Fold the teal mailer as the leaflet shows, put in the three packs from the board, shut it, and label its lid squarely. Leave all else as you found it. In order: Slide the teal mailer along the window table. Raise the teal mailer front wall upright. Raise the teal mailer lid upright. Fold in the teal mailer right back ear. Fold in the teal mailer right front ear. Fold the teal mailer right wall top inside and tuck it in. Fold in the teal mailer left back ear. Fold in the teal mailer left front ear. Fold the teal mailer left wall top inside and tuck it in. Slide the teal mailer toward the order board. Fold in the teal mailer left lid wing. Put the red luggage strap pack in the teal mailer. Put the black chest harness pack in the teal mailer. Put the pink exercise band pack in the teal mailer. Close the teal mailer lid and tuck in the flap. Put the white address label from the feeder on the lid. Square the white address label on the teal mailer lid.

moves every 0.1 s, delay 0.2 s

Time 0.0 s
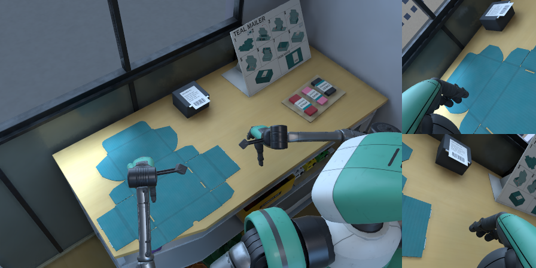C551 R551766449500600500476500597096t515488623i521606624m504606625r487607622l472604602e642728430 L465746404499600500523500403096t515512623i521394624m504394625r487393622l472396602e479740308

hold
R500496500e501489502 L500496500
R500488500e502469503 L500489499e503500506
R500478500501500500500e503453501 L500480499501500500500e505497509
R501473499e502448499 L501474499e504490509
R501474499e502452497 L501474499e502485508
R501476500e501457496 L500476499e502484507
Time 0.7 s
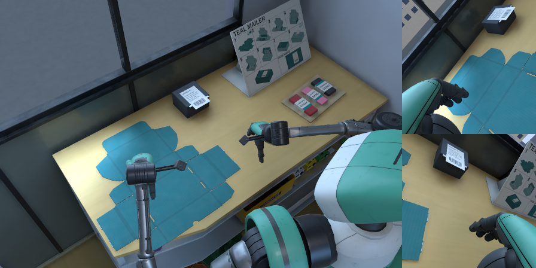C551 R550759449500600501475499597096t515488623i521606624m504606625r487607622l472604602e643717430 L465740404500600501523501403096t515512623i521394624m504394625r487393622l472396602e480739310

R500479501e500461496 L500479501e502483505
R499485500e500466496 L500485501499500500500e504486504
R500493500499500500500e499474496 Le506493503
Re500486498
hold
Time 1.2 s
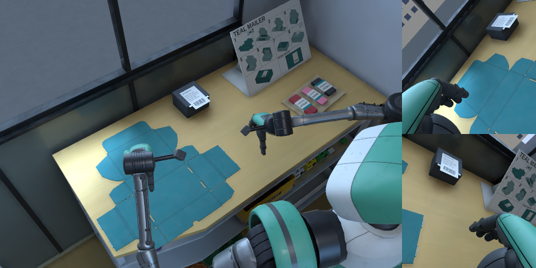C551 R551749448500600500475500597096t515488623i521606624m504606625r487607622l472604602e643695428 L465729404500600500523500403096t515512623i521394624m504394625r487393622l472396602e481731314

hold
hold
R500499500
B501502506
B504505519
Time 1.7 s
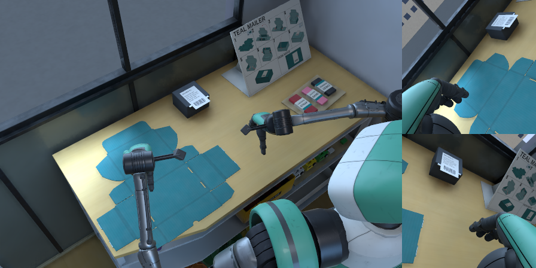C551 R551749449500600500476500597096t515488623i521606624m504606625r487607622l472604602e643692428 L465730404500600500523500403096t515512623i521394624m504394625r487393622l472396602e482731314

B507510535
B510514549
B512518561
B514520569
B514522574
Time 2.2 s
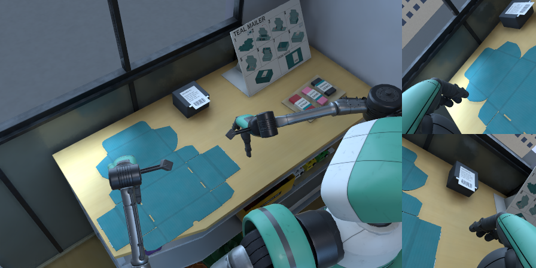C551 R537749446500600500467500594096t515488623i521606624m504606625r487607622l472604602e630692433 L456729393499600500532500405096t515512623i521394624m504394625r487393622l472396602e480731305

B514522574
B513520570
B512518563
B510515552
B508511539
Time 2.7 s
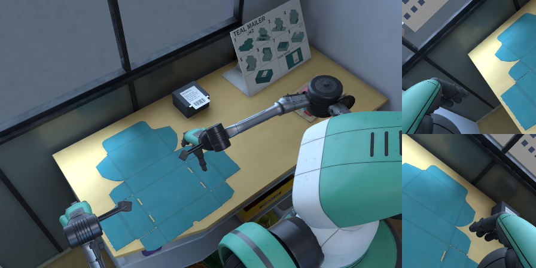C551 R494749428500600500442500582096t515488623i521606624m504606625r487607622l472604602e591692442 L431730356500600500557500418096t515512623i521394624m504394625r487393622l472396602e479731280

B505506523
L502498501
hold
hold
hold
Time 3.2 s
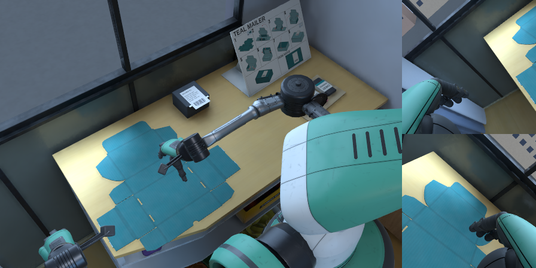C551 R481749419500600500434500575096t515488623i521606624m504606625r487607622l472604602e572692443 L424730341500600500565500424096t515512623i521394624m504394625r487393622l472396602e481731269

hold
L498502507502501502500t500499500i500501500m500502500r500502500l500501501
L497503516505502505500t500496501i500502501m500501500r500506500l500504502
L496504530509505509500t500484504i500508503m500505501
L496507541512507512500t500494501i500507501m500504500l500502501
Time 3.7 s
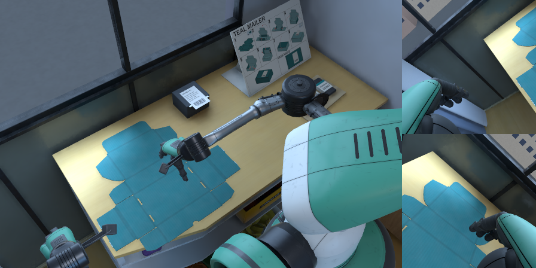C551 R481749420500600500434500576096t515488623i521606624m504606625r487607622l472604602e573692443 L424730343498600502564503423096t515511623i521395624m504395625r487394622l472396603e481731269

L499511552516509515500i500505500m500505500r500503500
L504515558520510517500t500501499i500499499m500504500r500505500l500501501
L512517558522511516500t500499499m500504500r500505500l500504502
L519520553522512515500t500497500i500498498m500505500r500505500l500506503
L527524546521512513500t500497500i500501498l500502501
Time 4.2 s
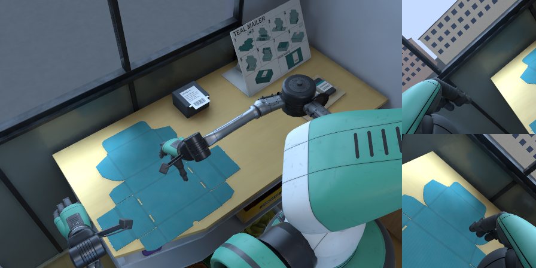C551 R481749420500600500434500576096t515488623i521606624m504606625r487607622l472604602e573692443 L424735369477593529548537420085t515503625i521406627m504401626r488402622l472400604e485740274

L534528539521511511500i500494498m500501500r500501500l500501501
L542532530521511509500t500485501i500500501m500504500r500501500l501501501
L545533521520510507500t500499500i500502500m500502500
L536529510515506503500t500493501i500507501m500502500
L525524501509503500500t500507499i500497499e516499490
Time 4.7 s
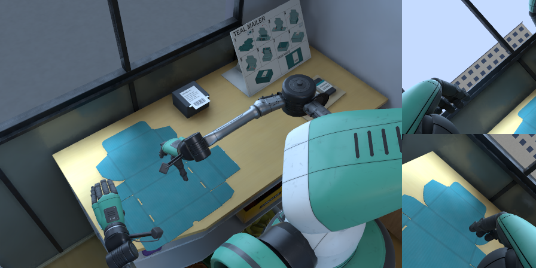C551 R481749420500600500434500576096t515488623i521606624m504606625r487607622l472604602e573692443 L440747391471569566521572434075t515494625i521402626m504406626r488406621l472404607e502751276

L521519499506503500500i500499499e541520512
L523515501507504501500e552526522
L524514501507504501500i500502499
L533522496508505500500t500495500m500501500e554512519
L547532489510506500500t500501500i500501500m500499500e558503510
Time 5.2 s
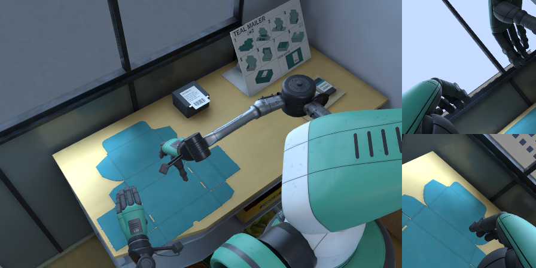C551 R481749420500600500434500576096t515488623i521606624m504606625r487607622l472604602e573692443 L454758393475557578515582445078t515499625i521406626m504407626r488406621l473407608e516753274

L556535481512506499500t500501500e552493497
L558534476511505498500m500499500e545487491
L557532472509505497500e542484492
L557529469508505496500e540483494
L557526466507505495500e531480488
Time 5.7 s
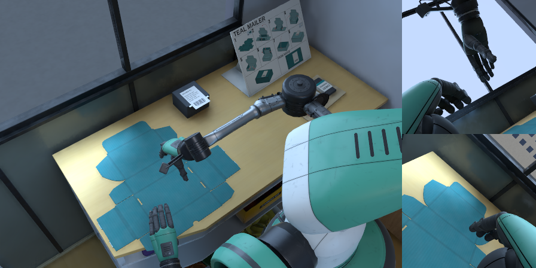C551 R481749420500600500434500576096t515488623i521606624m504606625r487607622l472604602e573692443 L479773385482541589513591460078t515499625i521407626m504406626r488406621l473407608e543754277

L556523463507505495500e521479481
L551519463506505495500e516479482
L545515466504505495500e515482487
L534509475503504496500e508486488
L523506483e502491489
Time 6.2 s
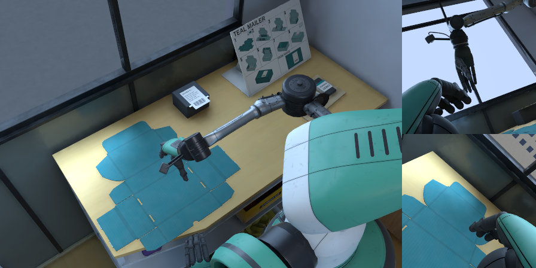C551 R481749420500600500434500576096t515488623i521606624m504606625r487607622l472604602e573692443 L507784367491531595518594471078t515499625i521407626m504406626r488406621l473406608e559743271

L513503491501502499500e499495492
hold
hold
L500500500
hold
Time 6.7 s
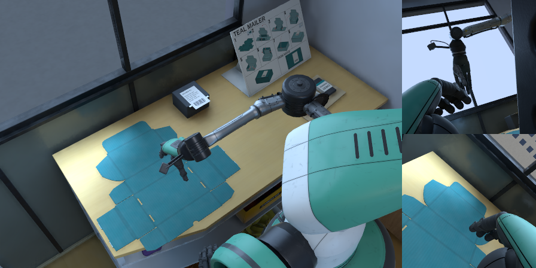C551 R481749420500600500434500576096t515488623i521606624m504606625r487607622l472604602e573692443 L516786361495528596520594473078t515499625i521407626m504406626r488406621l473406608e562739267

hold
R500501497498501500500
R500503493494502501500e502499501
R500505489490503502500e502497501
R501505485486505503500e503497502
R501506480482507503500e503498502
R501505476478509503500e503498502
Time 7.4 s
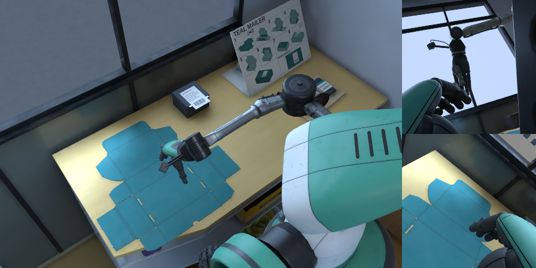C551 R481750417499600492436505577096t515488623i521606624m504606625r487607622l472604602e573692443 L516786361495529596520594473078t515499625i521407626m504406626r488406621l473406608e562739267

R500503472474511502500e504497502
R500500469471514502500e504497502
R500497467467518501500e505496503
R500493466464521500500e507496504
R498487466461524499500e507496504
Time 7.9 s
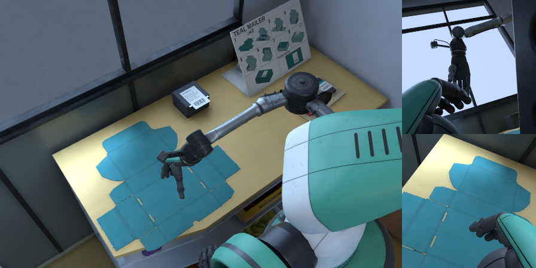C551 R481752402489588454450535579096t515488623i521606624m504606625r487607622l472604602e575690444 L516786361495529596520594473078t515499625i521407626m504406626r488406621l473406608e562739267

R495480468458527497500e508495504
R493475473455531494500e508495504
R490471479453534492500e509495504
R486468487451536489500e509495504
R483465497449538487500e509495504
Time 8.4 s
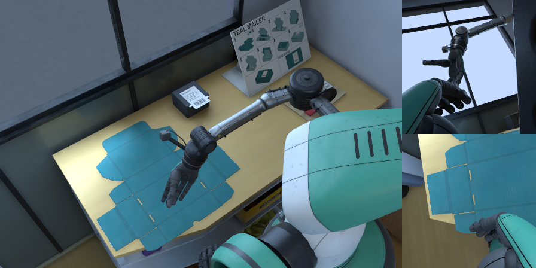C551 R478742384460540418485585550096t515488623i521606624m504606625r487607622l472604602e578688446 L516786361495529596520594473078t515499625i521407626m504406626r488406621l473406608e562739267

R482466507448540484500e509497504
R481468517446542482500e510496504
R481473528445543481500e511495504
R483480537444543481500e511496504
R486487544444543480500
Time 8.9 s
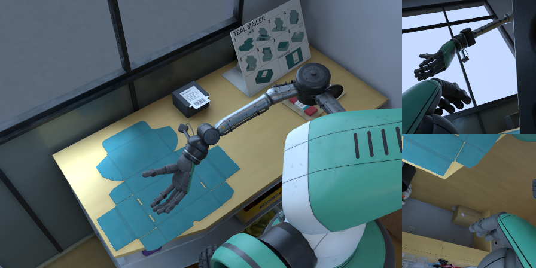C551 R468723385412492453514590460096t515488623i521606624m504606625r487607622l472604602e583685448 L516786361495529596520594473078t515499625i521407626m504406626r488406621l473406608e562739267

R491496549444542480500
R496503552445543481500
R503512552446543482500
R509517550448543483500
R516522547450543484500
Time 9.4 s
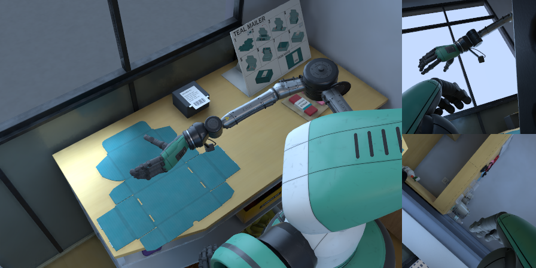C551 R461720411406520528474513404096t515488623i521606624m504606625r487607622l472604602e588682450 L516786361495529596520594473078t515499625i521407626m504406626r488406621l473406608e562739267

R521526542453542486500e509496502
R526528536457541487500e509497502
R529528530460540487500e507495501
R531527524464539488500e507495501
R532525519468537489500e507496501
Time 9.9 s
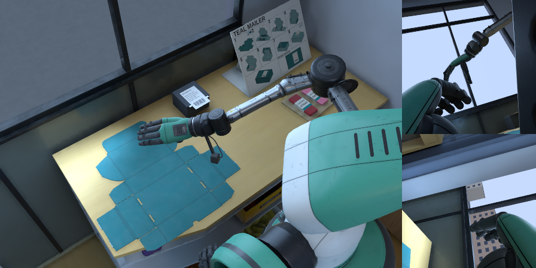C551 R471734435451577541414464464096t515488623i521606624m504606625r487607622l472604602e593680451 L516786361495529596520594473078t515499625i521407626m504406626r488406621l473406608e562739267

R533524513472535489500e506497501
R531521509476532490500e506498501
R529518505480528490500e503496500
R526513503484524491500e503496500
R523511501487520492500e502498500
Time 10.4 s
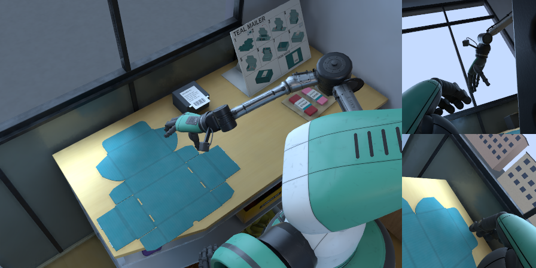C551 R490748444487599510411484542096t515488623i521606624m504606625r487607622l472604602e597679452 L516786361495529596520594473078t515499625i521407626m504406626r488406621l473406608e562739267

R519510500489516494500e502498500
R514506500492512495500e502497500
R509504500495508496500
R504501499498504498500
hold
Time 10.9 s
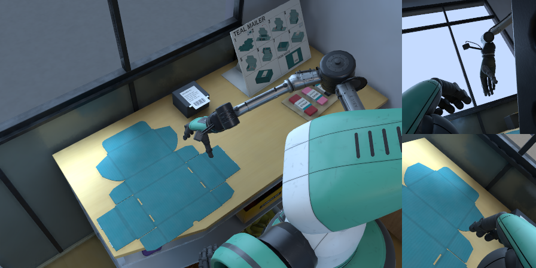C551 R501754444499599488430508571096t515488623i521606624m504606625r487607622l472604602e599677452 L516786361495529596520594473078t515499625i521407626m504406626r488406621l473406608e562739267

hold
R500500500500500500500
Re503511502
Re507524504
Re508531504
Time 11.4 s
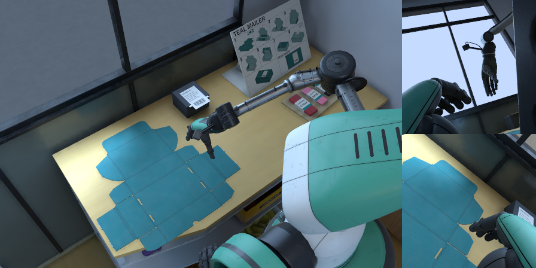C551 R502754443501599486433510573096t515488623i521606624m504606625r487607622l472604602e599678452 L516786361495529596520594473078t515499625i521407626m504406626r488406621l473406608e562739267

Re506532502
Re506531501
R500500500e505532499
Re503533497
Re502531496
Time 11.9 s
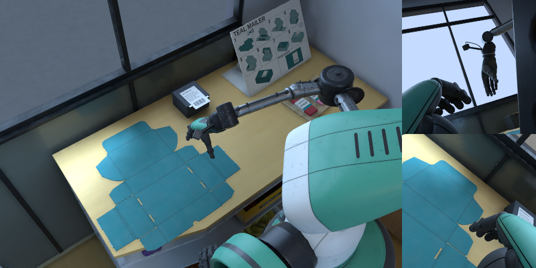C551 R502754443501599486433510573096t515488623i521606624m504606625r487607622l472604602e602692453 L516786361495529596520594473078t515499625i521407626m504406626r488406621l473406608e562739267

Re501525496
hold
hold
hold
R499501499
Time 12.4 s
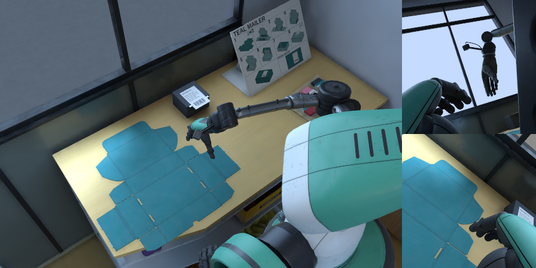C551 R502754443500599486433510573096t515488623i521606624m504606625r487607622l472604602e603705451 L516786361495529596520594473078t515499625i521407626m504406626r488406621l473406608e562739267

R495505498t500503501i500499500m500499500r500497500l500498501 L499500500m500501500
R489510496t500510503i500495502m500497501r500495500l500496502 L498500501i500499500m500500499r500501500l499499500
R480519493t500504501i500496501m500495500l500497502 L497499502t500496500i500502500m500501500
R471526490t500506502i500493502m500497500r500495500l500497502 L496499503t500499500i500501500m500501500
R466531488t500515503i500489502m500495500 L495499504t500495500i500502500m500502500
R463533487t500503500i500496500m500497500r500496500l501500500 L494499504499501500500t500499500m500502500r500502500l500501500
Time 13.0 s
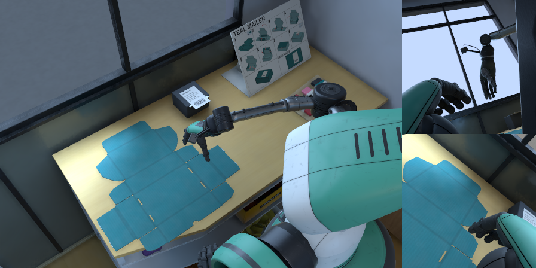C551 R498758442501599486433511573093t515494625i521602625m504604626r488602622l472601604e598707450 L515786361495529596520594473077t515499625i521407626m504407625r488407621l472406607e561739267

R463534487t500499499m500496500r500497500l500497501 L495500504t500496500i500502500m500501500l500502501
R465533488i500502499m500496500r500496500l500496502 L495502503t500490500i500506500m500503500r500504500l500504501
R470532490t500498498i500499499m500496499l500498501e470510480 L496507503t500499500i500503500m500503500
R476530492t500501500i500499500m500499500r500497500l500498501 L496513504t500493500i500504500m500504500r500505500l500505501
R481527496t500514501i500493501m500497500 L497519504t500502500i500501500m500502500r500502500
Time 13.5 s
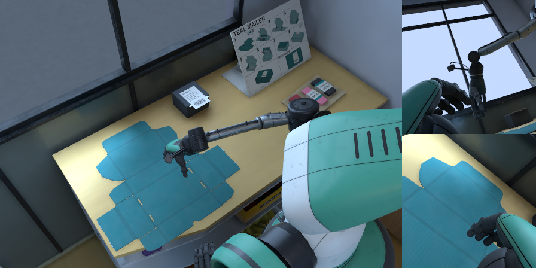C551 R479775436501599486433511573084t515498625i521596626m504598626r488597622l472597606e580715442 L512786363496529595520594472068t515493625i521410626m504409625r488409621l472408608e560741268

R486526498t500501500i500501500m500499500 L497522503t500498500r500505500l500504501
R491523499t500511500i500494500m500496500 L498518502t501487499i500507500m500504500
R494519499t500495499i500502499m500499500 L499512502t500498500i500504500m500505500r500505500l500503500
R497515499t500505500i500498500m500497500 L500506501i500504500m500505500
R500511500t500494499i500503499m500501500
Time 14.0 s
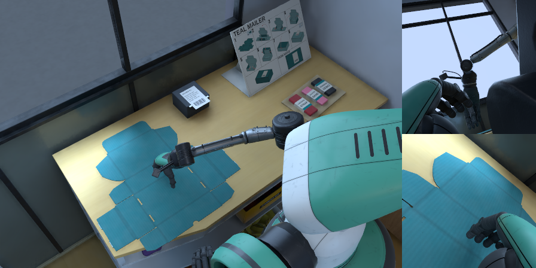C551 R470790433501599486433511573074t515504625i521592626m504594625r488594622l472594607e570720433 L511795365496529596520594472058t515487625i521415626m504413625r488416621l472414609e556746273

R500507500i500502500m500501500
R500505500m500501500
Ri500501500 L500500500
Rm500502501
R501503500t500499500m500503501
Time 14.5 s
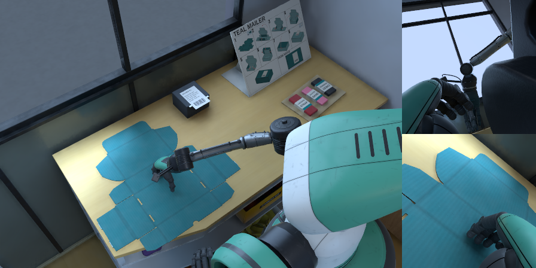C551 R469794433500599487433510573076t515502624i521593626m504592625r488594622l472594607e569722430 L511797365496529596520594472054t515488625i521419626m504418625r488418621l472416609e556747274

hold
hold
R502503498m500504501
R504503496
R506504493
R508504491m501502501 Lt500499500i500501500m500502500r500501500l500501500
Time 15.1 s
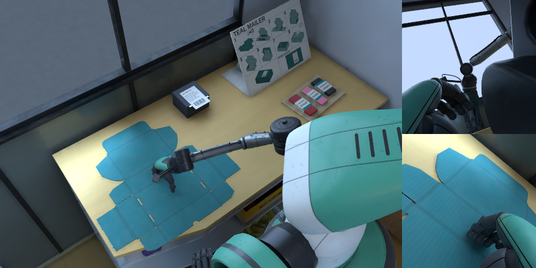C551 R469794432500599487433509574078t515500624i521593625m504593625r488594622l472594607e569722430 L511797365496529595520594472054t515488625i521419626m504418625r488418621l472416609e556747274

R509504488m501499501 Lt500496500i500503500m500501500
R510504486m501495501e505501504 L499500501t500499500i500502500m500502500r500502500l500502500
R512505484m500492501e506501504 L498500502t500496500i500502500
R514505481m500490501 L497500502t501488498i500506499m500505499r500503500l500503500
R516504479m500490501 L497500503t500499500i500501500m500501500
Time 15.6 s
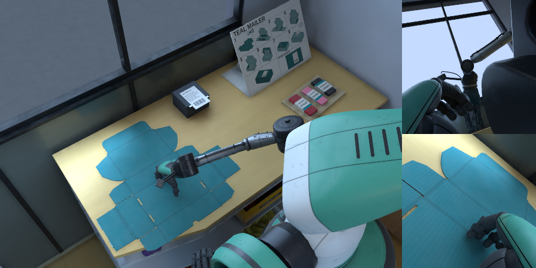C551 R473794428499599488433508574082t515500624i521593625m505601625r488594622l472594607e572723432 L511797365496529595520594472050t515485625i521421626m504420625r488420621l472418609e556747274

R517504479m500489501 L497500503500499499500t500493499i500505500m500503500r500503500l500503500
R517504479m500489500 L497500503t499504500i501500500
R516504479m500490500 L497500503t499500500i500502500m500502500r500502500l500503500e496502499
R516504478 L497501503t500499500i500501500m499500500r500502500
R515503479m499493501e505502502 L497500503t501493500i500504500m500501500
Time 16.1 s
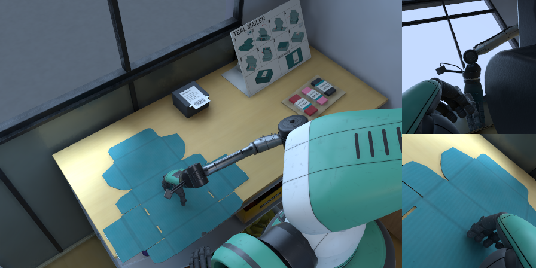C551 R480795418499599488433508574079t515500624i521593625m504594625r488594622l472594607e576725434 L509797367495529595521594472040t515480624i521425625m504424625r488423622l472421609e555748275

R514503483 L497500502t500499500i500501500
R511503488 L498500501t500503500i500499500m500502500
R507504493m500496501 Li500498500
R503504496m500497501
hold
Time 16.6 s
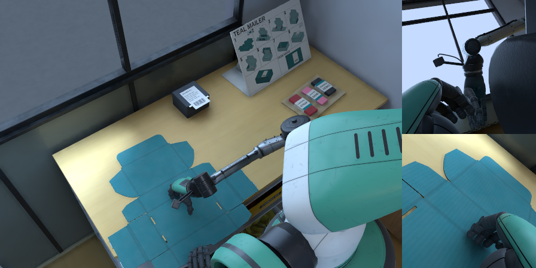C551 R486794410499599488433509574077t515500624i521593625m504591625r488594622l472594607e579726435 L508797368496529596521594472038t515479624i521426625m504425625r488425622l472423609e553749275

R502504498m500498500
R502503498 L499500501t500498500i500503500m500502500r500503500l501503500
R503499499 L495500504500501500500t500496500i500502500m500501500
R503494500m501498501 L490500508500502500500t501487498i500506499m500503499r500505500l500505500
R504485502m501499501 L485501512500503501500t500497500i500504500m500504500
R505479504m500503500 L482502515500504501500t500498500i500502500m500501500r500505500l500505500
R510478510 L485501513t501491498i500507499m500504500r500504500
